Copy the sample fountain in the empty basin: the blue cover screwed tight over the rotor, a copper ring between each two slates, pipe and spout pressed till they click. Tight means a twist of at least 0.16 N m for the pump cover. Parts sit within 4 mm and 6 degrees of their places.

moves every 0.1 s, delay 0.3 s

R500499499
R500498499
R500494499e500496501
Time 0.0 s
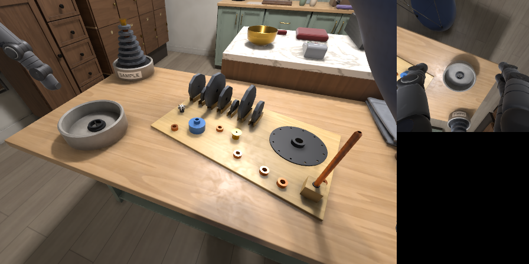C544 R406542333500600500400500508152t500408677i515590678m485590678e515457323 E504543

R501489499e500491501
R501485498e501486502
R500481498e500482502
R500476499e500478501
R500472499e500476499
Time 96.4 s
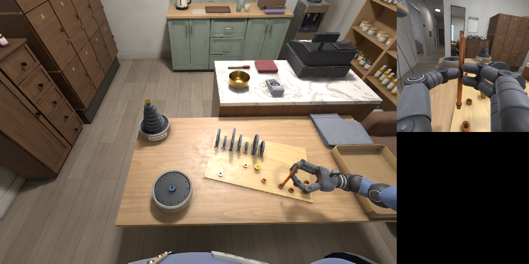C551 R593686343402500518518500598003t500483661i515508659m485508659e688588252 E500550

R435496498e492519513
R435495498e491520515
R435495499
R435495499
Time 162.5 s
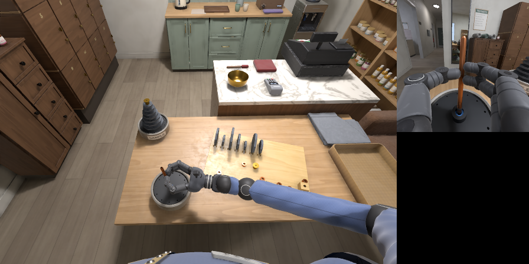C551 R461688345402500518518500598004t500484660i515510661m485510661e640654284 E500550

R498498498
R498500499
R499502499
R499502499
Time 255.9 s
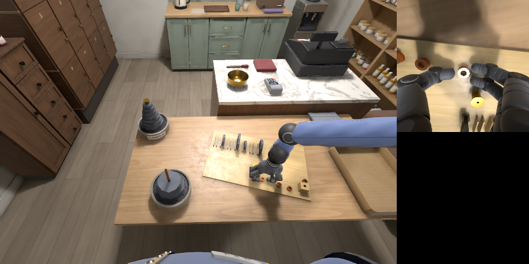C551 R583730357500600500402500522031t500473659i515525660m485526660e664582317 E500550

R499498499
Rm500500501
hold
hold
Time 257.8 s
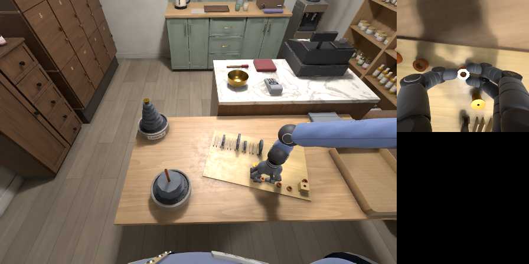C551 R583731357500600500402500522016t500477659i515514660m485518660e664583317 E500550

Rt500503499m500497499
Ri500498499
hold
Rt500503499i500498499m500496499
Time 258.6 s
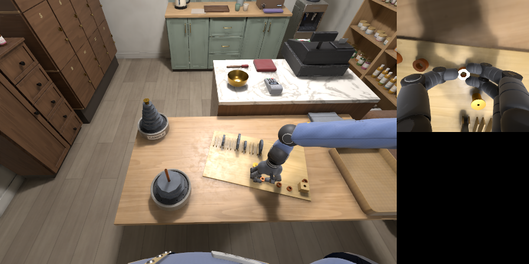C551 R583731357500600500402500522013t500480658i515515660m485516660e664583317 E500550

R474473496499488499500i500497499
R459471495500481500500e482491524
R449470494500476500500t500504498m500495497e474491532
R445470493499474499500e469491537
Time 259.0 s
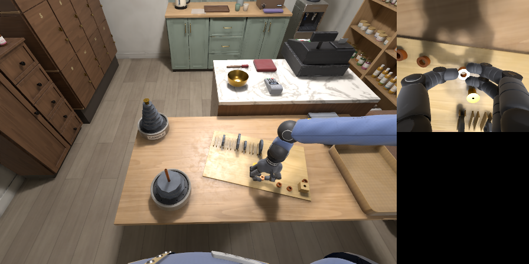C551 R578722356500600500401500514013t500480658i515515660m485516661e662580320 E500550

R444470493499473499500e466493537
R444471493499473500500i500497498e465491536
R445471492499474500500e461490536
R445470492500474500500e456488536
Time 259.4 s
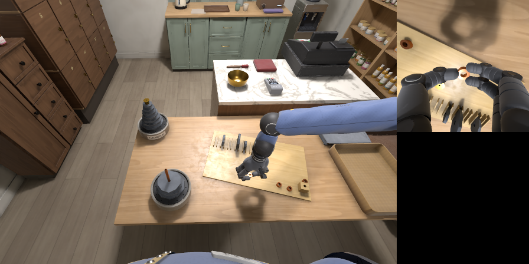C551 R556710354501600500403501477013t500481658i515515660m485516660e650576335 E500550

R444471492500474500500e454487535
R444471493499473500500
R445471493499473500500
R444470493500474500500
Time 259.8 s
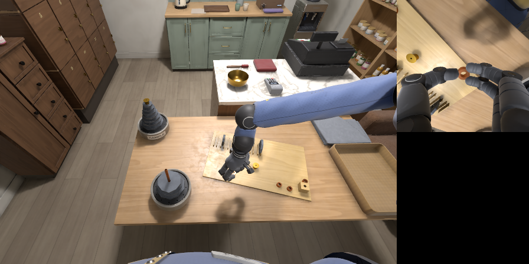C551 R533698351500600500419500442013t500481658i515515660m485516660e632571351 E500550

R445470492500474500500e447483526
R444470492499474500500e445481524
R444470493499474500500e447479521
R445471492500474500500
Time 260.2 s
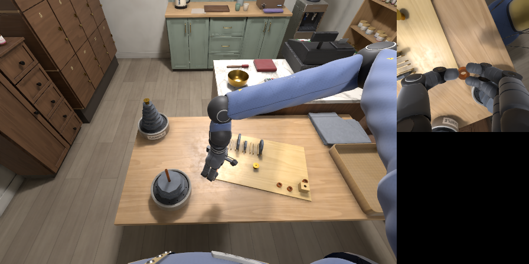C551 R508685349500600500451500413013t500481658i515515660m485516660e610565364 E500550

R445470492500473500500
R445471492500474500500
R445472493500474500500e446476509
R448475493500475500500e445458506
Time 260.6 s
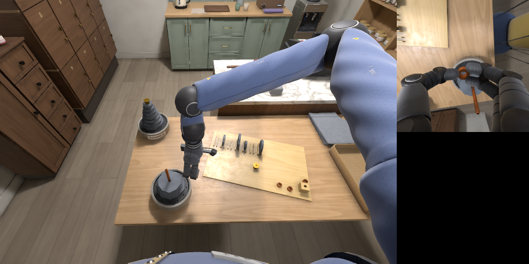C551 R488674346501600500483500401013t500481658i515515660m485516660e586556372 E500550

R453480493500478500500e445443501
R465495495500483500500e456462498
R477512496499489501500e475494499
R489518498499495501500e491512501
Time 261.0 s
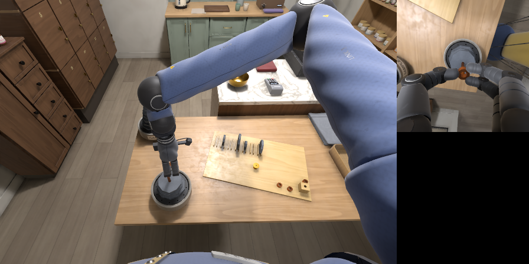C551 R467665344501600500519500402013t500481658i515515660m485516660e560539375 E500550

R497514500
R500507500
hold
hold
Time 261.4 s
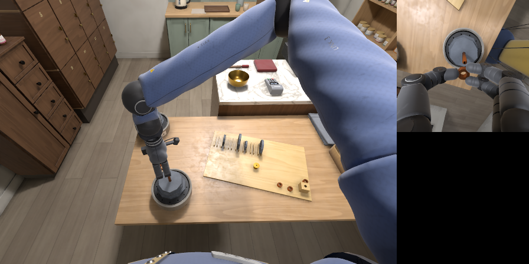C551 R461669343501600499529499404013t500481658i515515660m485516660e553538375 E500550

hold
hold
R501500499
R504501499
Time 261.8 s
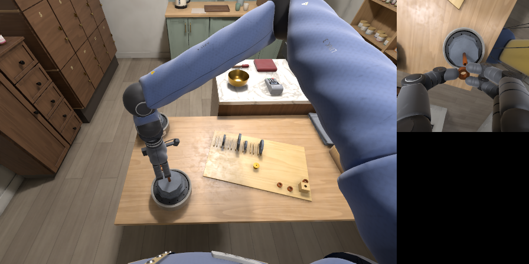C551 R461670343501600499529499404013t500481658i515515660m485516660e552539375 E500550

R505501499
R504501500
R504501500
R504501499
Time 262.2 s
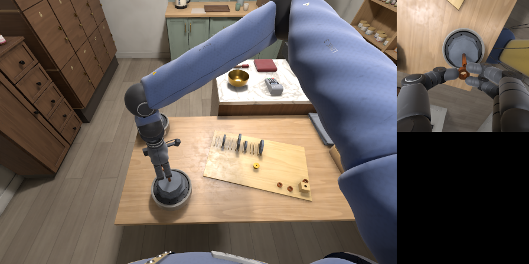C551 R462670343500600499529499404013t500481658i515515660m485516660e554539375 E500550

R503502499
R501503499
R500503499
R499504499
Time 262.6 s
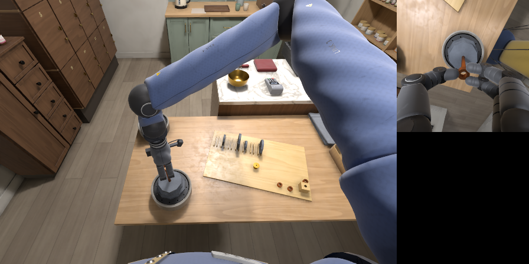C551 R464672344500600499529499404013t500481658i515515660m485516660e556540375 E500550

R499504499
R498504499
R499504499
R499505499
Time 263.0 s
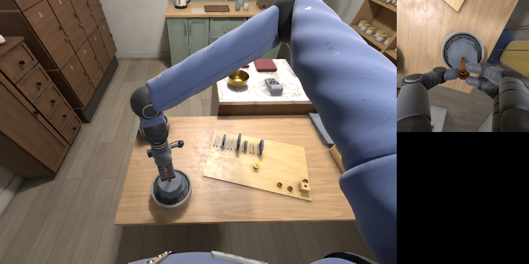C551 R465674344501600499529499404013t500481658i515515660m485516660e556541375 E500550

hold
hold
hold
R499505498
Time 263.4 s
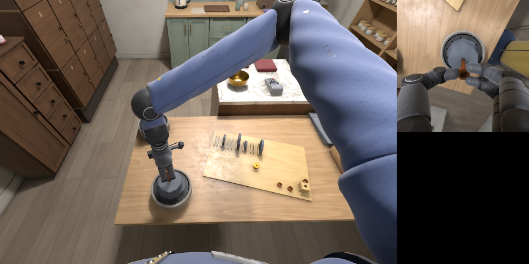C551 R465676344501600499529499404013t500481658i515515660m485516660e556543375 E500550

R499512499
R499521499
R499526499
R499529499t500503499m500494496e497521501
R499529499e497520500
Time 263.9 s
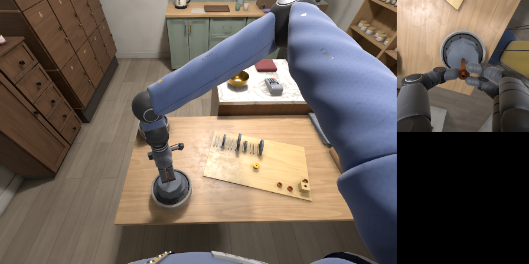C551 R465679344501600499529499404013t500481658i515515660m485516660e555547376 E500550

R499526499
R500524498
R500516499
R499510500
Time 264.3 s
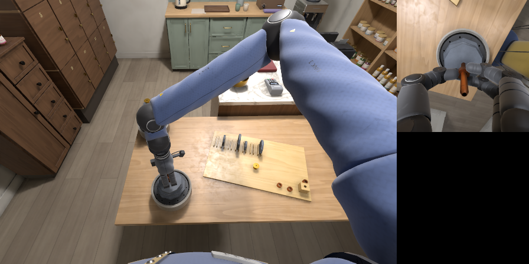C551 R464693344501600499529499404013t500480658i515515660m485516660e553557376 E500550

R499504499
R499501499
hold
hold
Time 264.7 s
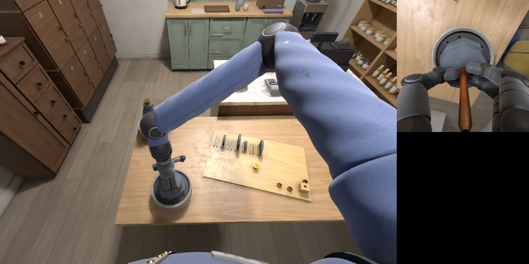C551 R464699344501600499529499404013t500480658i515515660m485516660e553561375 E500550

Rt500503500m500496498
R499498499t500501500i500499500m500498500
R499497499t500499500i500501500m500501500
R499495499t500498500i500502500m500502500
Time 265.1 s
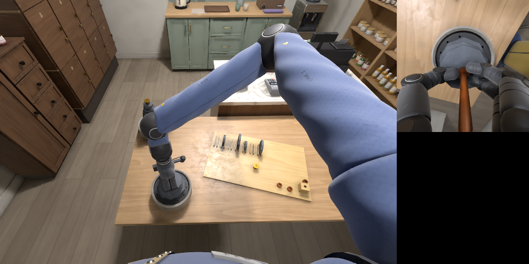C551 R465700344500600499529499404013t500480659i515515660m485516660e553561375 E500550

R499489499t500497499i500504499m500504499
R499481499t500496500i500505500m500505500
R499468499t500489500i500513500m500513500
R499456499t500484505i500520507m500519507
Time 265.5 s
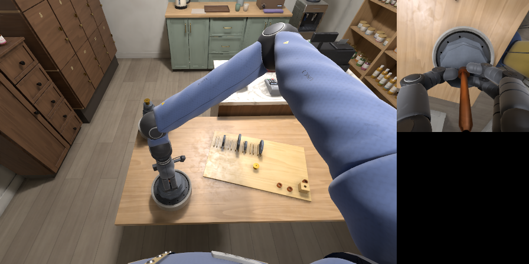C551 R465697343500600499529499404018t500478659i515518659m485519660e553560375 E500550

R499444498t500481514i500521517m500520516e507457499
R501440500t500475517i500527517m500526517e509453497
R512451507501501500500t500475512i500528511m500528511e522462496
R525469517502503501500t500480505e540476496
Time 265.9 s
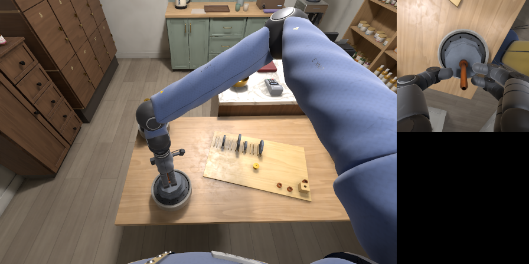C551 R465680343500600500529500404052t500462664i515536667m485536668e555547375 E500550

R540490526503504502500m500511500e554492495
R549507532504505503500e563504493
R552514534505506504500e566510490
R552514535505506504500e567511487
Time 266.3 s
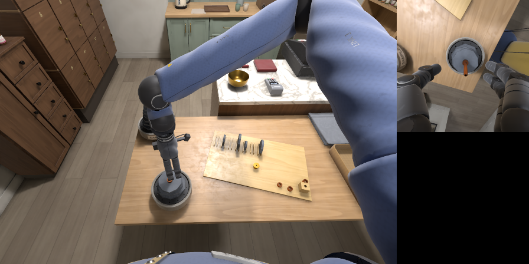C551 R475666351498600503526503403105t500436677i515563678m485563679e570534374 E500550

R551514534505506503500e566512484
R551514533506506503500e566513480
R551514533506506504500e566514476
R552513534505506504500e564512473
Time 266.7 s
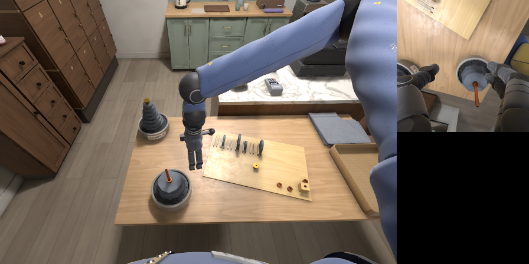C551 R496673365494599510517511402107t500435677i515564678m485564678e597539368 E500550

R552514534505506504500e562513470
R552515534505506504500e559517468
R551513534505506505500e556515466
R552513534505506505500
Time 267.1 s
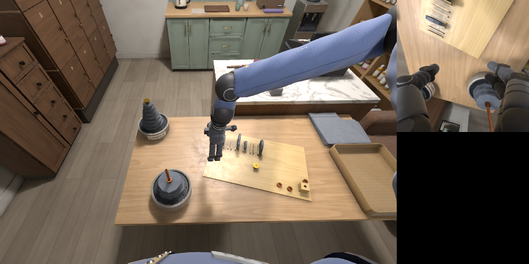C551 R518679380489598517508518402107t500435677i515564678m485564678e623543357 E500550

R552514534506506505500
R551514533505506505500
R547515531505505504500e534514470
R540518527504504504500e526514476
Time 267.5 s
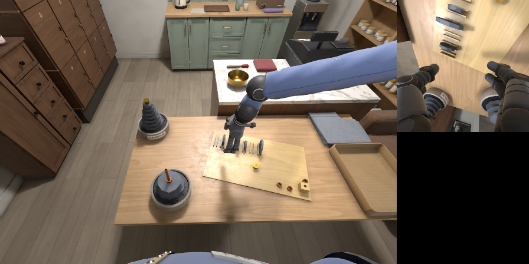C551 R540685395484596525498525403107t500435677i515564678m485564678e644549343 E500550

R526524519503503503500e515517486
R512527510
R502523504
R499514502
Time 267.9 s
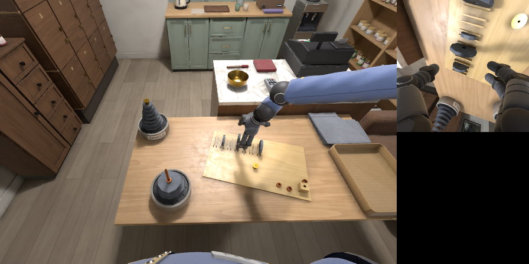C551 R557694406481593530491529405107t500435677i515564678m485564678e653555334 E500550

R499507500
hold
hold
hold
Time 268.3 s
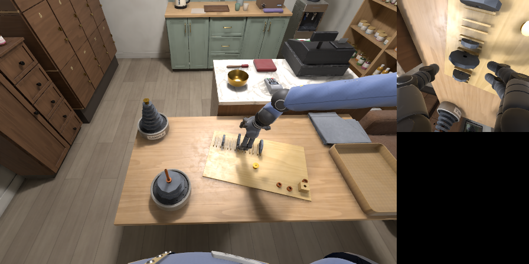C551 R558701408481593531490529405107t500435677i515564678m485564678e653560334 E500550

hold
R499505500501501500500
R500512501
R501520502
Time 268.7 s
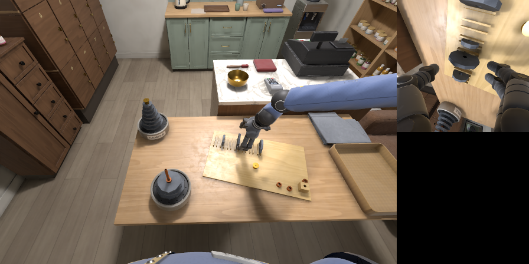C551 R558701408481593531490530405107t500435677i515564678m485564678e653560334 E500550

R501525503e492514506
R501525504e492514506
R500522505
R500516504
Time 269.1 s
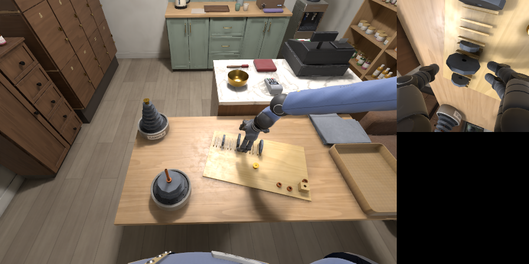C551 R559709409481593532489530405107t500435677i515564678m485564678e651565336 E500550

R500509503
R500504500
hold
hold
